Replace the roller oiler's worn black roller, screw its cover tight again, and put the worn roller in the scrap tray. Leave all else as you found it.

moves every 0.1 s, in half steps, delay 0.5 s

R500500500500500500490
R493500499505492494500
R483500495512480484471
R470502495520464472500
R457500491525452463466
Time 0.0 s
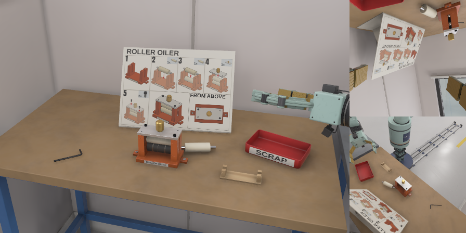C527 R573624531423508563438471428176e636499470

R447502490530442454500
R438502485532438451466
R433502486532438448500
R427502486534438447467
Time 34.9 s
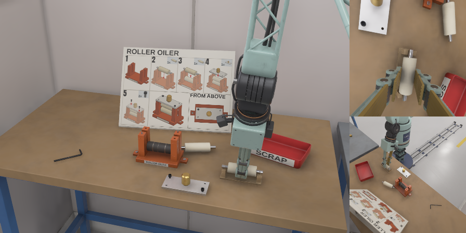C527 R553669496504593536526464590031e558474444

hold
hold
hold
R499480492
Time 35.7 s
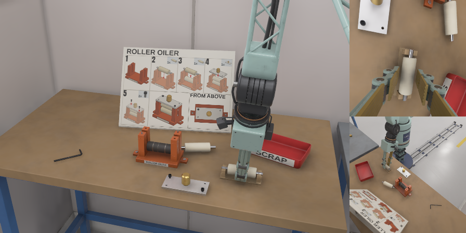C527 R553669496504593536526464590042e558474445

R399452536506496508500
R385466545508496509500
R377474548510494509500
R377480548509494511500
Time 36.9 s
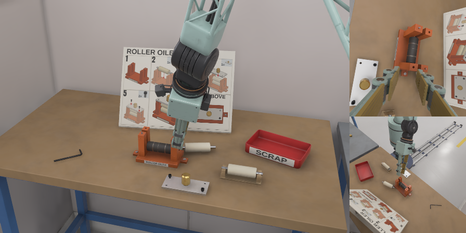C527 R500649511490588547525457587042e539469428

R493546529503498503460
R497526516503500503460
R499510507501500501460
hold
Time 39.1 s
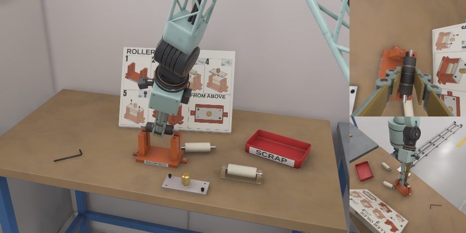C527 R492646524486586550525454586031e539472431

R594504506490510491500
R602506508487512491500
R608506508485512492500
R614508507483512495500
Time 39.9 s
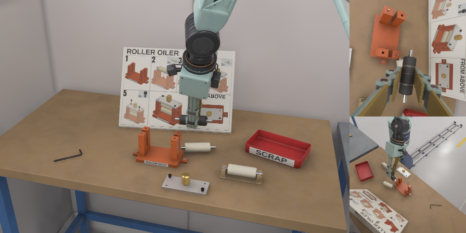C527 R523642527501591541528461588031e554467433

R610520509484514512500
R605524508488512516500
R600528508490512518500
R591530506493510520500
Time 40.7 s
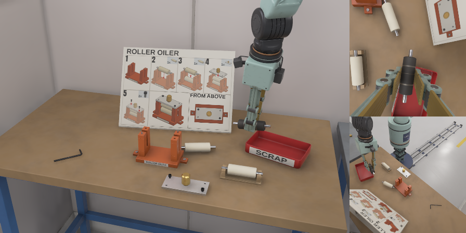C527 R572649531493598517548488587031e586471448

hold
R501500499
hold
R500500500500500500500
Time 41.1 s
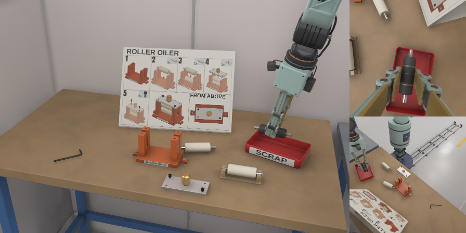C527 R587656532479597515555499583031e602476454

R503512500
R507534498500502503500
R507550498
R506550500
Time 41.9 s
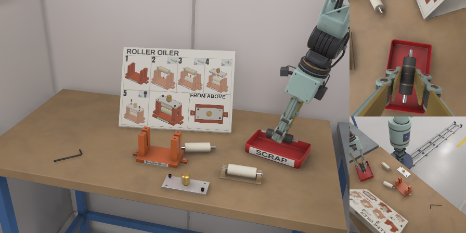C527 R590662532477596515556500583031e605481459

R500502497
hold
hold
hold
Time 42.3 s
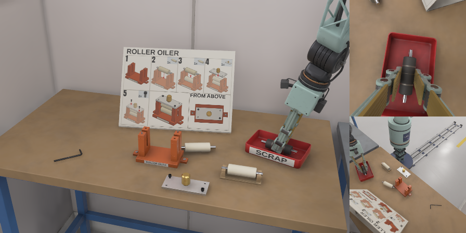C527 R590670532477596516556500583031e606485463

R500496500
R507474495
R507450493500498500500
R480444493500488500500
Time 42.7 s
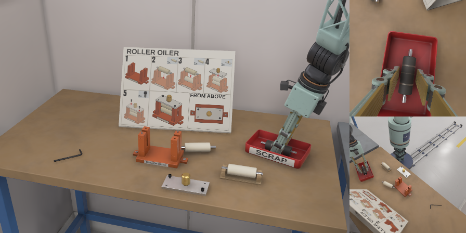C527 R590670532477596516556500583043e606485463

R440460498501478499500
R404482506501472499500
R383492508501468499500
R373500510501468499500
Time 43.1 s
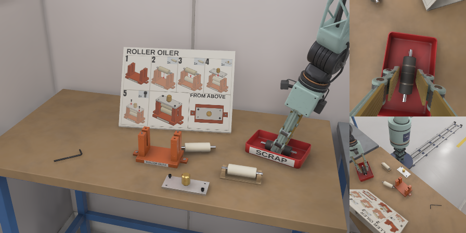C527 R591667531477596516556500583043e606481460

R372500509503470500500
R372498509503472503500
R373498510503472503500
R379500510503470503500
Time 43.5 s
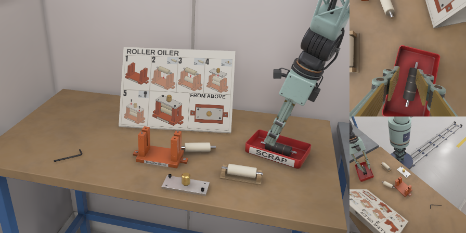C527 R577659531475596513542498591043e596479457

R389500508503470503500
R411500507503474503500
R437498505502482504500
R469500502502490504500
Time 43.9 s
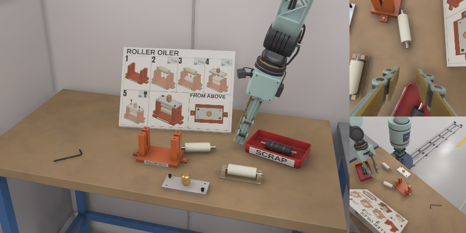C527 R550659533475596509521497598043e579481459

hold
R500500500
hold
R499504501
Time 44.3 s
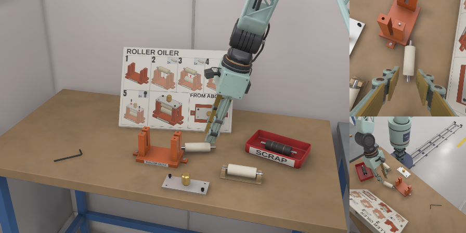C527 R529659534475597505501495600043e568485460

R493518505
R488532505
R485542505
R486542504
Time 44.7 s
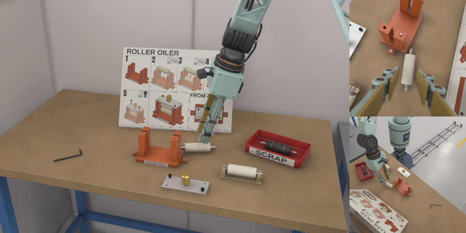C527 R526659534473596505498495600043e567485460

R489538501
R492528501
R497514500
hold
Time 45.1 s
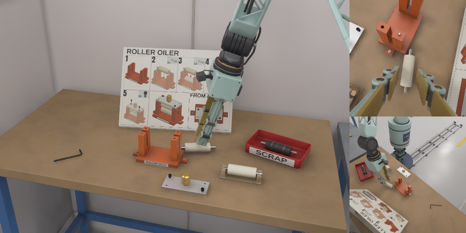C527 R525664535473596504498495600043e566489463

hold
R500498500500500500460
R500500500500500500460
R500500500500500500460
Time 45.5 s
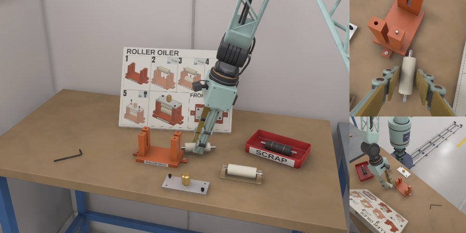C527 R522671535473596504498495600043e564493467

hold
hold
hold
hold
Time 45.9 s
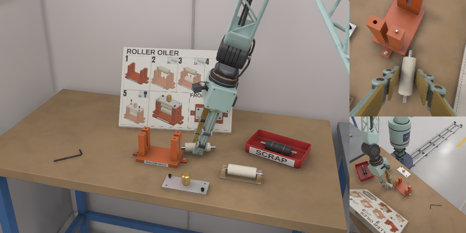C527 R523671535473596505498495600043e564493466

R500500500500500500468
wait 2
R507478501
R511452502
R503428500505502491500
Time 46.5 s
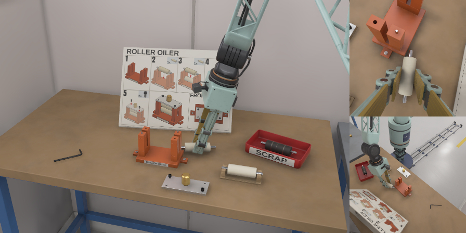C527 R523671535473596505498495600031e564493466

R487420497510504480500
R477426490513508474500
R474436490516508476500
R470448492519508479500
R470450492517508481500
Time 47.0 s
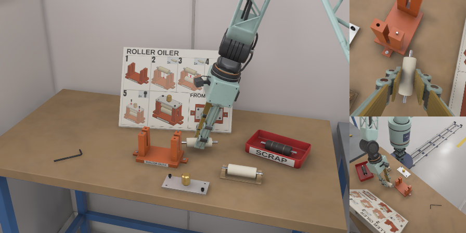C527 R523661536475597507499492600031e565487461

R471452490519508482500
R468464491518506489500
R465476491518504495500
R467484489518504497500
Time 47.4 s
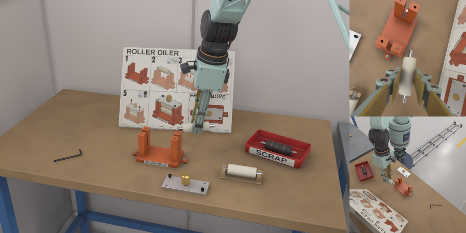C527 R519649534489598518502482598031e557476447

R465482488517506499500
R467482486517506499500
R467482489517504499500
R468490491514504502500
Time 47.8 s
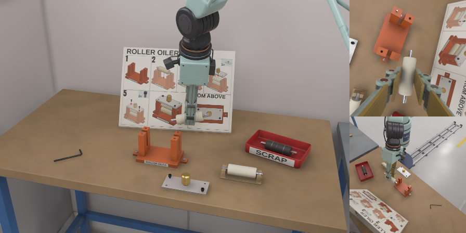C527 R512641532499595532505468595031e550471437

R470502492510504506500
R473514492508504509500
R474516490505504512500
R474512490505504512500
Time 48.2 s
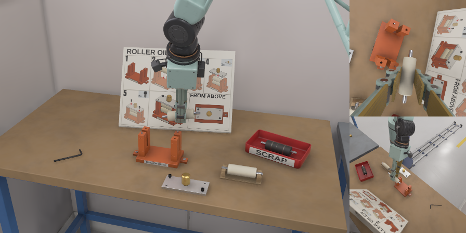C527 R506638529500591542508458590031e544469431

R474514490505502512500
R474514490505502512500
R474518490502504513500
R475528489499504513500
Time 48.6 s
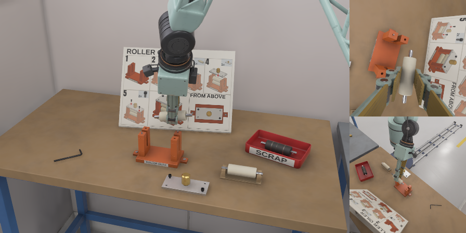C527 R499640527496587548515453587031e541469429

R478532491497504513500
R487520497496502510500
hold
hold
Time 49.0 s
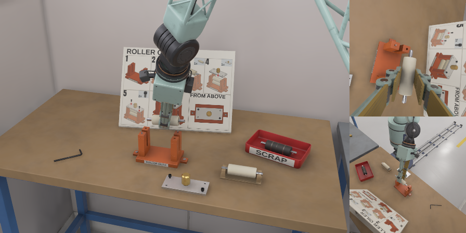C527 R493643525490586551521452585031e539471430

R500498500
R500502500
R500512500
R500522500
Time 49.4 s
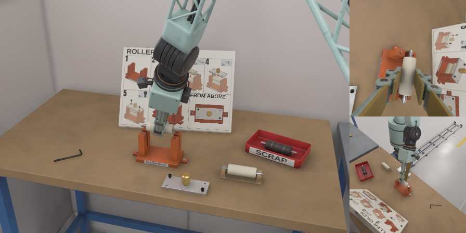C527 R491647524486586549524455586031e537473433

R499526501501500501500
R499526499
R499530499
R500540500
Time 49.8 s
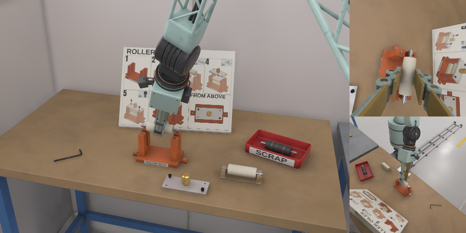C527 R491648524486586549524455586031e537474433

R500548500
R500546500
R501538499
R500530500
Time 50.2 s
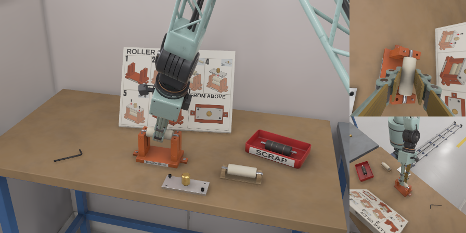C527 R491654524485585550525454586031e535477437

R500514500
hold
hold
R500502500500500500511
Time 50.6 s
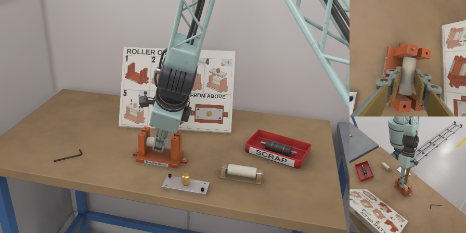C527 R491664524485586550525455586031e531484442

hold
hold
hold
R500494497
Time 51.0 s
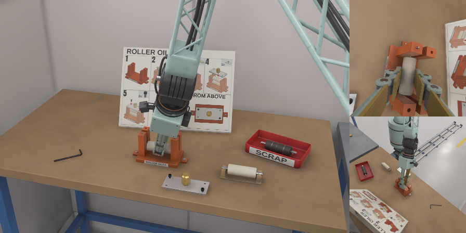C527 R491666524485586550525455586031e530485443

R503476487
R508454473
R512436462
R516430458499500499500
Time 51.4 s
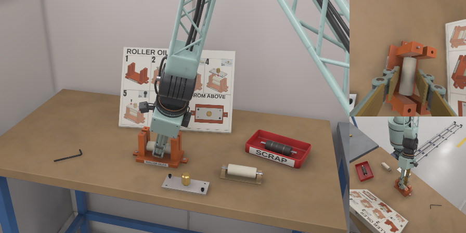C527 R491666524485586550525454586043e530485443

R536438457496502496500
R563454457493504493500
R589476456491504492500
R611494454490504491500
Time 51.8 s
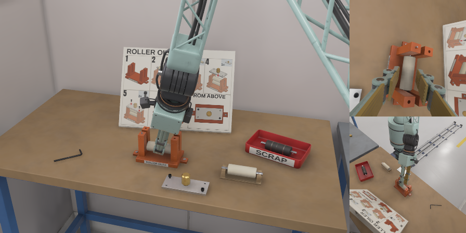C527 R493656518485585550525454585043e533478436

R621506455490506491500
R621514455491506489500
R620522452491506489500
R619528453491506489500
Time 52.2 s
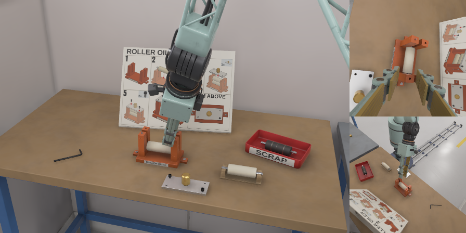C527 R507647509489588547524457587043e543467427

R614536456491506489500
R601542461491506489500
R578542470492506491500
R555534480494506492500
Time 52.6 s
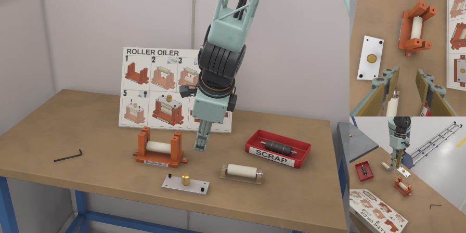C527 R531648499495591542525460588043e554462426

R530522487495504493500
hold
hold
R500504500500500497500
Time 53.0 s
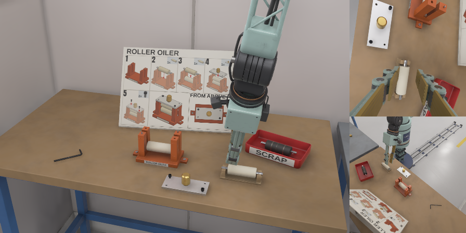C527 R548654493500593538526463589043e561463431

hold
R501504501
R502518507
R502532513
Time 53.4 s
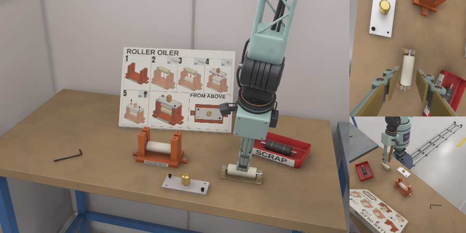C527 R552657492503593536526464590043e562464433

R501542517
R502540515
R501536514
R501528511
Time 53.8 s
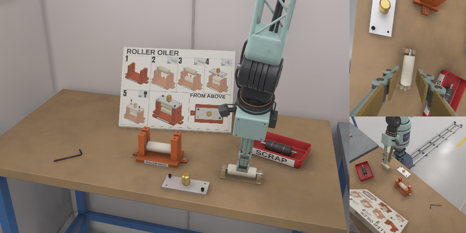C527 R552660492503593536526464590043e561466434

hold
hold
R500500500
R500502500500500500460
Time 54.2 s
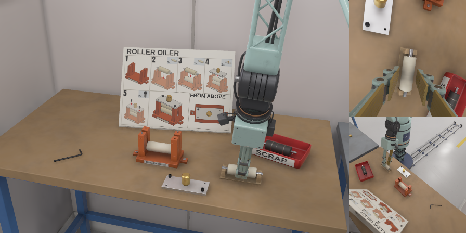C527 R553667495503593536526465590043e558473443

R500502500500500500460
R500498500500500500460
R500500500500500500468
hold
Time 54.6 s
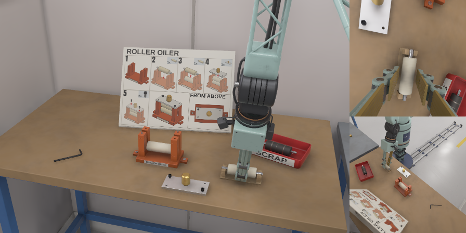C527 R553669496503593536526464590043e558474445

hold
R499476501
R495452503
R481438507501500499500
